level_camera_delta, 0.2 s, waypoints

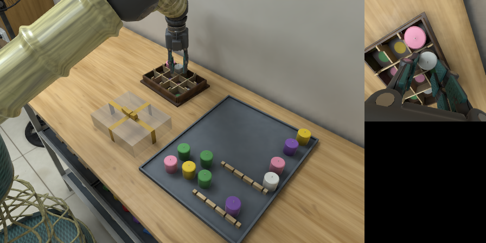R -33 613 948, 0 100 0, 100 0 -2, 36. Base. Camera 675, -2 69 72, 100 3 0

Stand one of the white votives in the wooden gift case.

R500500500500500500511 B500500500
